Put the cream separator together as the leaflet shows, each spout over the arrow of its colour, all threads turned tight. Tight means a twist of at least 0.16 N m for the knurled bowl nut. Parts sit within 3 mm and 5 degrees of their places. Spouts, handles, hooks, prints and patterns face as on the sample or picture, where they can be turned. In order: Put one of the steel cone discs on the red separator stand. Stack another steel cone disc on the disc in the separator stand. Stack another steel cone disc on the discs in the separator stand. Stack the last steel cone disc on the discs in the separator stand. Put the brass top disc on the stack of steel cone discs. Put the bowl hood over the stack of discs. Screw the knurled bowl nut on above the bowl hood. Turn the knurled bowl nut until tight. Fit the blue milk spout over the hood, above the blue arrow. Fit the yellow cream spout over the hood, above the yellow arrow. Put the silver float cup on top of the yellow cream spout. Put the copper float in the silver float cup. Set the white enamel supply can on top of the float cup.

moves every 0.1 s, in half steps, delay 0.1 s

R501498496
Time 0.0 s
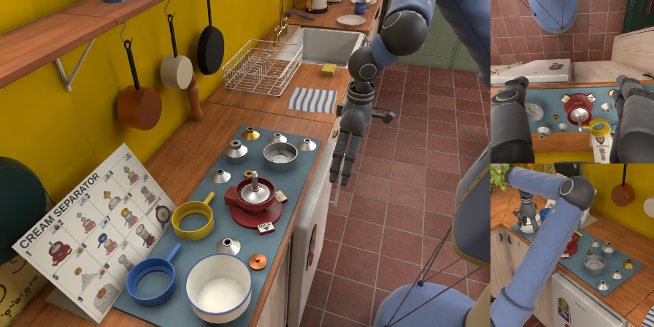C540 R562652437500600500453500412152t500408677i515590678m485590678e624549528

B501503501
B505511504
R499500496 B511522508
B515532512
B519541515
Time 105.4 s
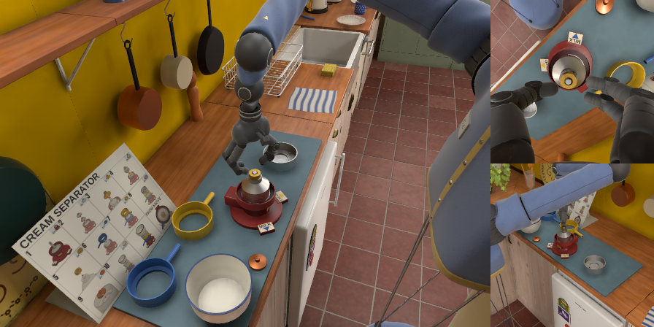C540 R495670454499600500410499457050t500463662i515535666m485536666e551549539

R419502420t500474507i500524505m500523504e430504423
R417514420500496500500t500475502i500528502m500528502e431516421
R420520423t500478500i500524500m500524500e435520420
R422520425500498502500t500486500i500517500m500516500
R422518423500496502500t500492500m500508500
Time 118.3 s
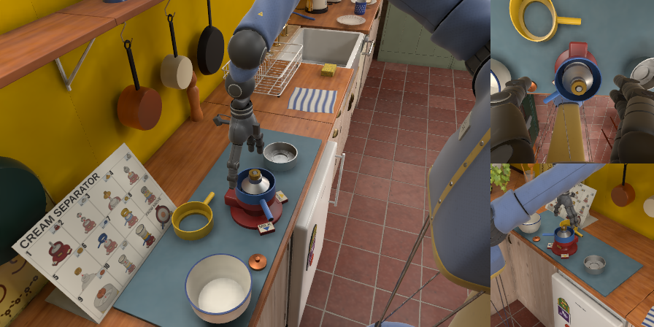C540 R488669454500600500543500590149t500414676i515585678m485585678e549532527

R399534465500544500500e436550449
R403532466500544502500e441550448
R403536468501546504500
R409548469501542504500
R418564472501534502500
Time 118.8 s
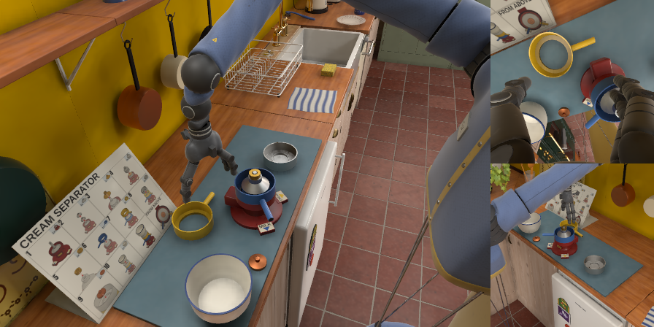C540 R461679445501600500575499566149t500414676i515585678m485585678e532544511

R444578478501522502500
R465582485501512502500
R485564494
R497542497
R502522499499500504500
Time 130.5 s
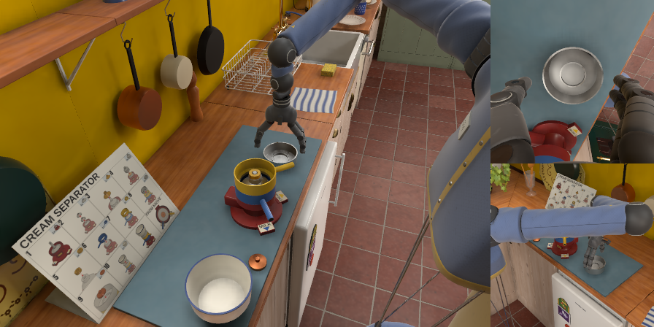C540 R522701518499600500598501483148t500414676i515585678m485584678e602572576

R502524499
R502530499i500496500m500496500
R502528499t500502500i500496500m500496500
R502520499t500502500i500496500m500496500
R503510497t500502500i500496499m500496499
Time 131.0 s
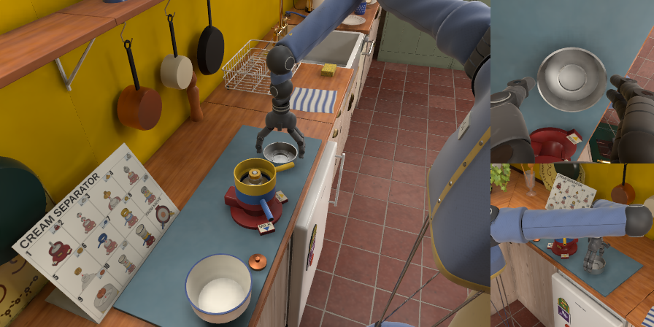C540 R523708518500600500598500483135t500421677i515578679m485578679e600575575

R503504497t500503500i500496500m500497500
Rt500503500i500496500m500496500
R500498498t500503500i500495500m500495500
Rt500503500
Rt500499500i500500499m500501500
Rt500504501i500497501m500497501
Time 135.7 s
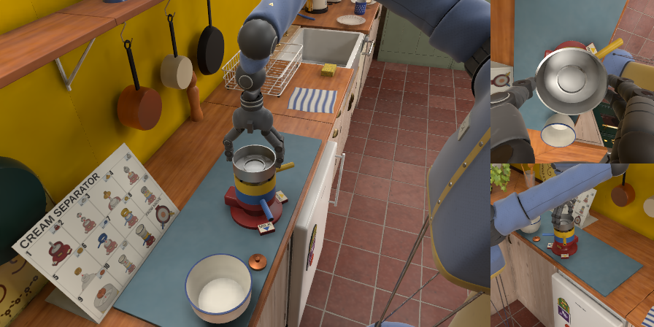C540 R498664456500600500599500483122t500426677i515570678m485570678e555542539

R500512500
R500512498
R501508496
R503506497
R503506497
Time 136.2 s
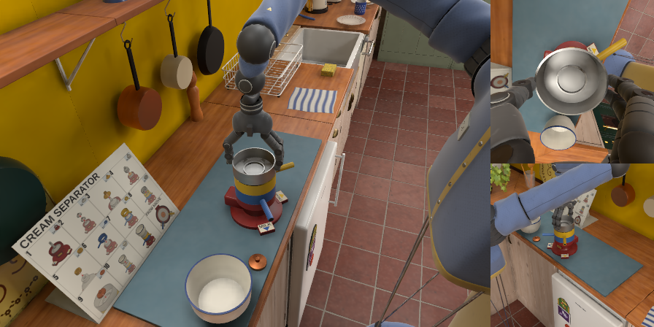C540 R498667456501600500599500483122t500426677i515570678m485570678e554544539

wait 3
R500500498t500510502i500493501m500493501
Rt500503500i500498500m500498500
Rt500499500i500501500m500501500
R503498497t500498500i500502500m500502500
R503488497t500497500i500503500m500503500
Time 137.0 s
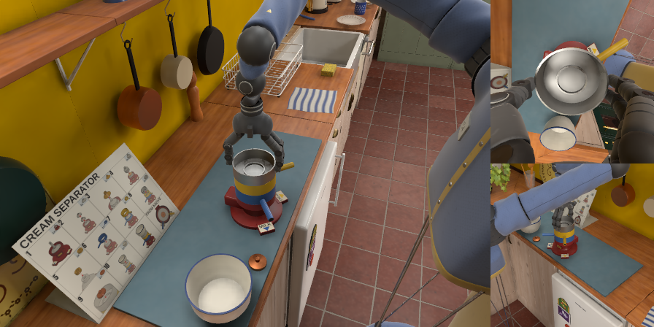C540 R498668456500600500599500483125t500424676i515571678m485572678e553545539

R501476496t500496500i500504500m500504500
R501462496t500494500i500508500m500508500
R503454497498500500500t500496500i500507500e518472502
R502456499i500505500e519474505
R500464498e514484503
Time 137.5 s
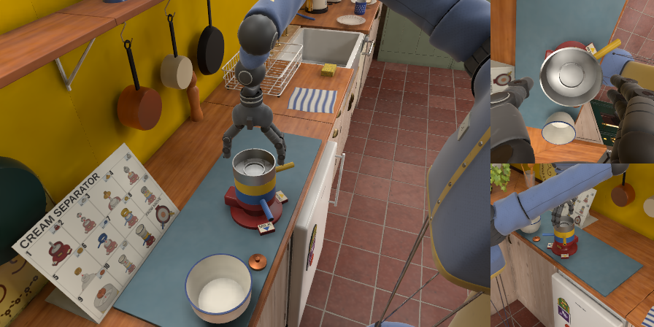C540 R498660456500600500599500483140t500417676i515580678m485580678e556540539

R500480498e505496503
Re501502502
R501498496
hold
R501494494t500507500i500496500m500496500
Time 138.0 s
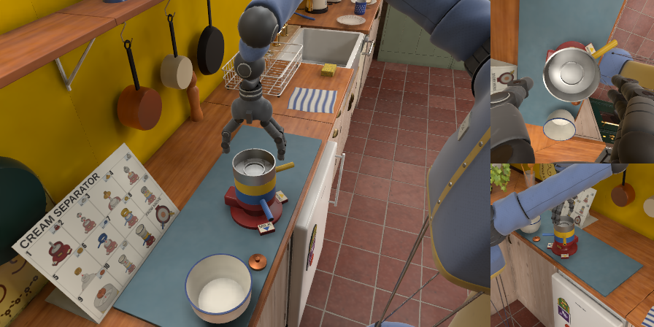C540 R498657456501600499599499483141t500417676i515581678m485581678e557538539

R502480492501500502500t500515500i500488500m500488500
R502468482i500488500m500488500e504462483
R501486453i500488500m500489500e484454457
R500514424t500503500i500488500m500488500e454484443
R498540407t500503500i500488500m500488500e436520443
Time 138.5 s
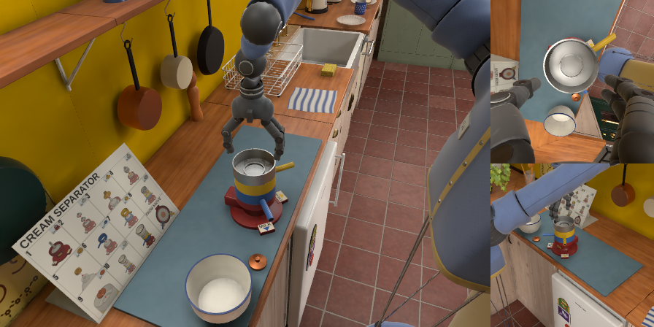C540 R498654450500600500599500483112t500432676i515566678m485566678e556531534

R497552404t500506500i500488500m500488500e430534442
R499558403t500508500i500488500m500488500e429538437
R501556403t500509500i500488497m500488497
R503556404t500509500i500488491m500488491
R505560406t500509500i500487484m500487485
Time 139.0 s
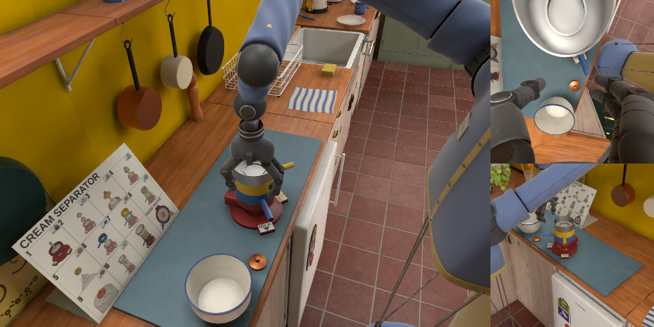C540 R497669425500600501598500483082t500442676i515546676m485546676e537537516

R503568412t500509500i500488486m500488486e441552430
R499576419t500512491i500489491m500489491
R500586434t500512487i500490497m500490496
R502592449t500512484i500494499m500494499
R502594466t500511490i500495500m500495500e467572467
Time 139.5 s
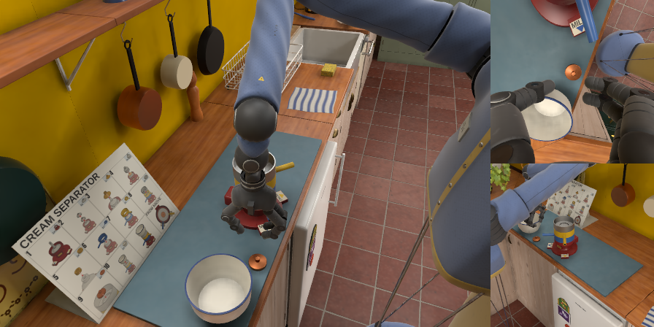C540 R497690404500600501599500483045t500460666i515527660m485527660e521552497

R501586480t500508495e475566475
R502566490t500506499e484570496
R503542497t500505500e492558506
R502520499t500502500e498530508
Rt500503500e500510502
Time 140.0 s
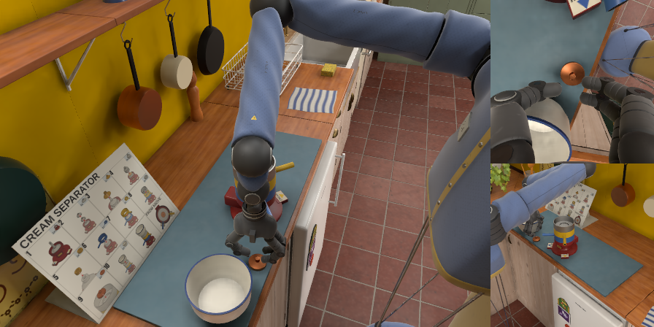C540 R496709401500600500598500483030t500472659i515524660m485524660e515569492

hold
hold
R502510499t500504500i500496500m500496500
R504522501t500505500i500495500m500495500
R504530501i500495500m500495500
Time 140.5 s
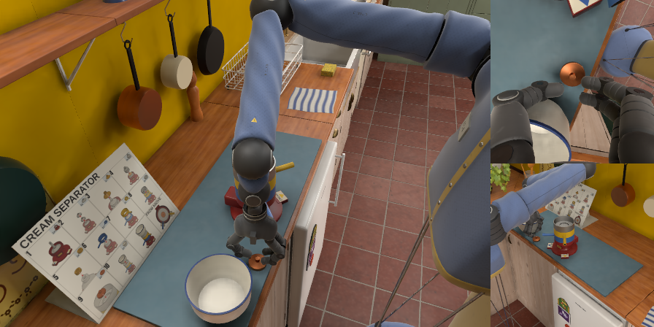C540 R497710401500600500599500483024t500476659i515522660m485522660e515571492

R502528500t500503500i500495500m500495500
R502520499t500503500i500495500m500495500
R502510499t500503500i500495500m500495500
R502504499t500504500i500495500m500495500
R500502498t500504500i500495500m500495500
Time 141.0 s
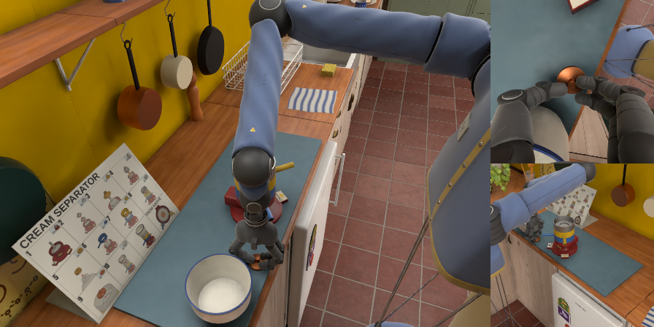C540 R497716401500600500598500483011t500481659i515514660m485514660e514576492

Rt500504500i500495500m500495500
Rt500499500i500499500m500495500
Rt500501499i500498499m500500499
Rt500503498i500497498m500500499
Rt500505497i500496497m500499498
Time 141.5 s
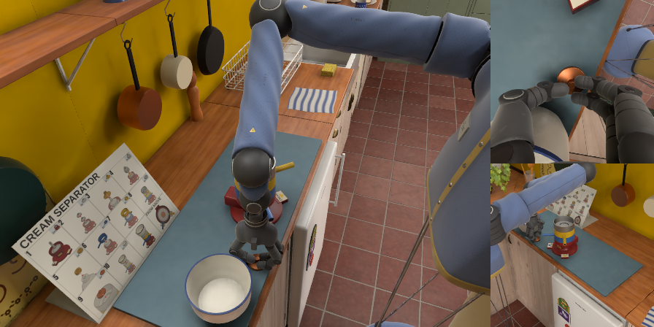C540 R497716401500600500598500483005t500483659i515512661m485509660e514576492

hold
Rt500505498i500494497m500497499
R503498497
hold
hold
R500488498
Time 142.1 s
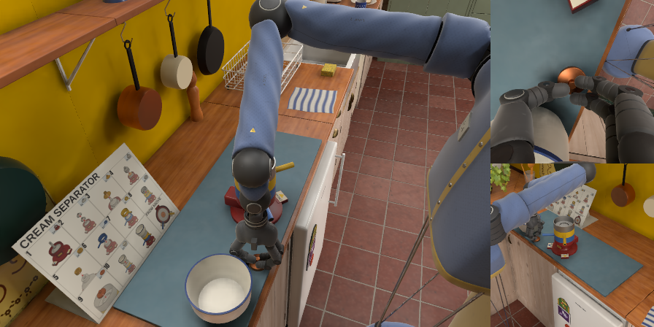C540 R497716401500600500599500483003t500484659i515513661m485506658e514576492

R500474498
R500456498
R502438500t500502499i500494497m500501501
R501418504t500501499i500495497m500502501e516440518
R501404506i500495498e520430517
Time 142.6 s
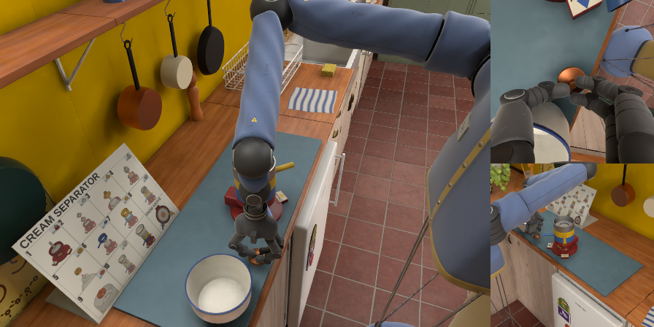C540 R497708401500600500599500483003t500485659i515513661m485506658e516570493

R501398515e527428525
R501398521t500503499i500495498e531432532
R501400531e537434540
R501404539t500504498i500495497m500499499e542436545
R502412552i500494497e547444551
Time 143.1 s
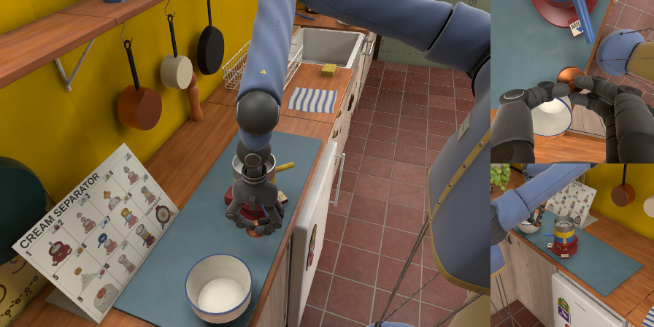C540 R497681407499600500599501483004t500484659i515512661m485508659e523551501

R501418562i500494496e552450558
R500430574t500504498m500499500e557460568
R500442584t500505498i500493497m500498500e561468571
R501454589e561476571
R500460593e563482569
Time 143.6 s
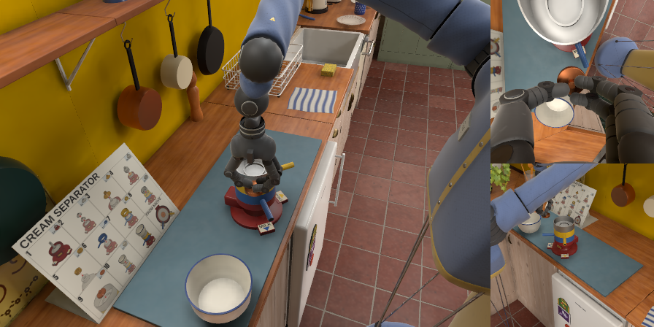C540 R497662425499600500599501483003t500484659i515513661m485507658e539537517

R502464593t500504498i500493496m500501500e564486567
R502472593t500502499i500494497m500502501e562492565
R501500579e543508550
R503530556
R501540529t500503498
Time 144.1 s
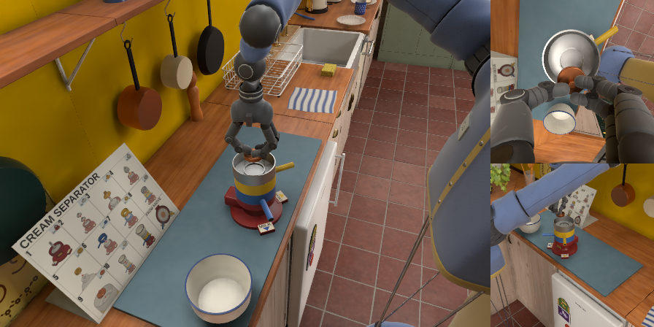C540 R497655450499600499599500483003t500484659i515513661m485507659e555534535

R500534508
R500518498
hold
hold
R503496497
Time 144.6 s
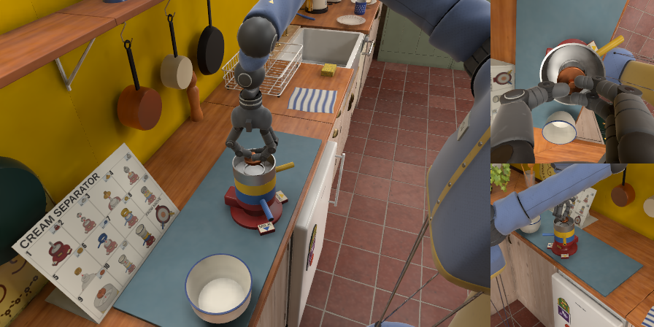C540 R497663455500600500599500483003t500484659i515512661m485507659e555539537

R501500496
R501512496
R503526495
R503534495
R503536497
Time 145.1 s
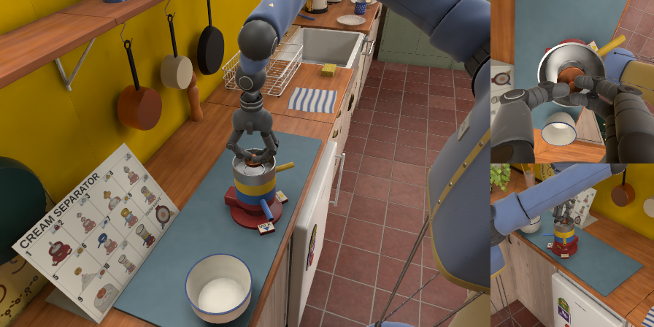C540 R497665454500600500599500483003t500484659i515512661m485507659e554541537

R503526497
R503516497e496510501
R503508497
R501506496
R501504496
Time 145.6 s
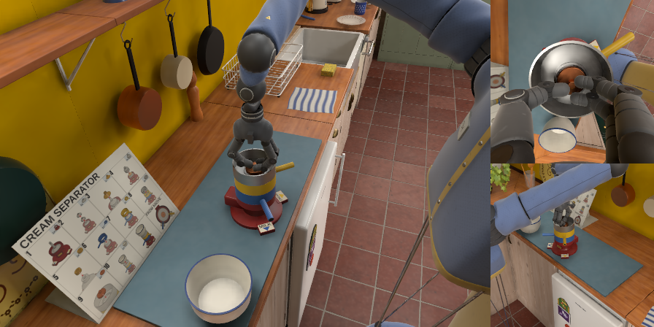C540 R498672454500600500599500483003t500484659i515512661m485507659e551545537

R500500498
Ri500494496
Ri500493496m500499500
Rt500504498m500499499
R500498498t500505498i500492496
R500496498m500499499
R500496500
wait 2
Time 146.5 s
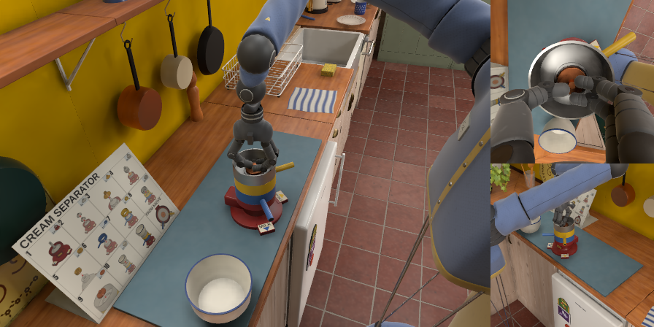C540 R497673454500600500599500483003t500484659i515513661m485506658e551545537

R503500497
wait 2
R500502498t500503498i500494496
Rt500501500i500498499
Rt500499500i500501500m500501500
R501496496t500497500i500502500m500503500
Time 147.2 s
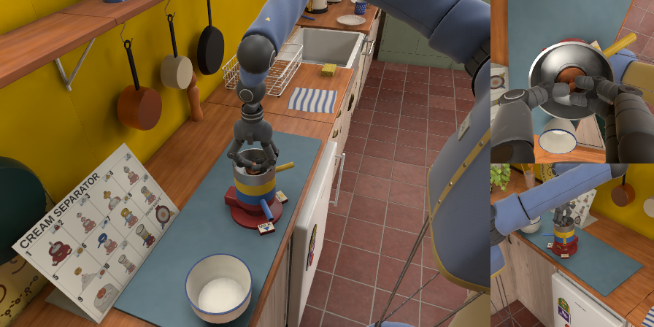C540 R497673455500600500599500483003t500484659i515513661m485506658e551546537

R501484496t500496500i500504500m500504500
R501468496t500495500i500505500m500505500
R500448490500500498500t500491500i500510500m500514501
R497440477t500494500m500513502e504462484
R485458443m500510502
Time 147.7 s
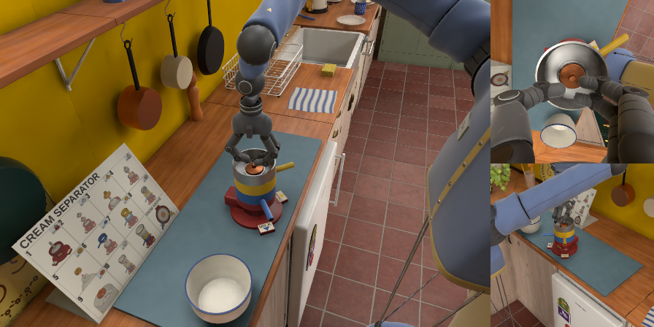C540 R497665454500600500599500483021t500476659i515521661m485517659e553542537

R473488411
R466508395i500500499
R466514395m500501500e433512422
R470512398500500502500m500501500e441510424
R474512397e443514422
